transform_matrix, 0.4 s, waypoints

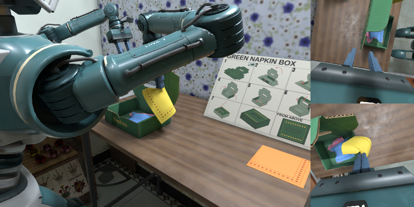R 421 -121 198, 20 -2 -98, -2 -100 1, 2. L 525 181 252, 0 -44 -90, -100 2 -1, 37. Base. Camera -130 -625 421, 67 64 -37, 69 -73 -1
right matrix: 0.980 -0.021 0.197 0.421 -0.019 -1.000 -0.015 -0.121 0.197 0.011 -0.980 0.198; gripper: 0.002
left matrix: -0.024 -1.000 -0.004 0.525 -0.898 0.024 -0.439 0.181 0.439 -0.007 -0.898 0.252; gripper: 0.037
base: 0.000 0.000 0.000

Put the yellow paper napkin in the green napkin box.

right matrix: 0.977 -0.021 0.211 0.428 -0.019 -1.000 -0.011 -0.045 0.211 0.007 -0.977 0.168; gripper: 0.003
left matrix: -0.024 -1.000 -0.004 0.526 -0.898 0.024 -0.440 0.181 0.440 -0.007 -0.898 0.252
